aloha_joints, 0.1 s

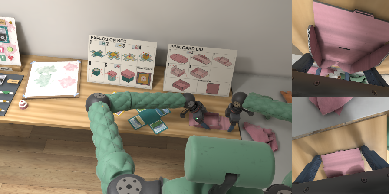R joints 87 53 -109 105 82 -69 -33, 735 -305 12, 0 0 -100, -100 5 0, 96. L joints 75 23 -98 93 95 -38 -31, 742 -172 16, -3 -67 -74, 100 -4 0, 100. Torso joints 687. Base. Camera -249 225 1314, 66 -2 -75, 4 -100 6
[1.305, 0.406, -1.711, 1.631, 1.665, -0.667, -0.547, 0.91, 1.521, 0.933, -1.911, 1.838, 1.427, -1.209, -0.584, 0.87, 0.687, 0.000, 0.000, 0.000]

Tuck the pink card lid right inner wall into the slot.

[1.306, 0.405, -1.712, 1.630, 1.664, -0.670, -0.545, 0.87, 1.520, 0.932, -1.911, 1.836, 1.426, -1.207, -0.585, 0.80, 0.686, 0.000, 0.000, 0.000]
